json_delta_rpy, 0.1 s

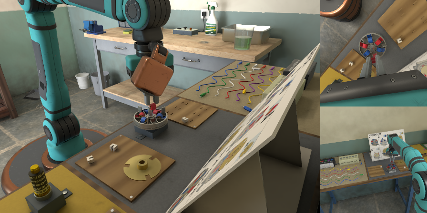R 677 -98 108, 0 0 -100, 62 79 0, 13. Camera 1003 -559 371, -49 75 -45, 85 53 -3

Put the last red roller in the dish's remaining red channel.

{"arm": {"position": {"x": 0.7, "y": -0.4, "z": -5.0}, "grip": 0.08}}
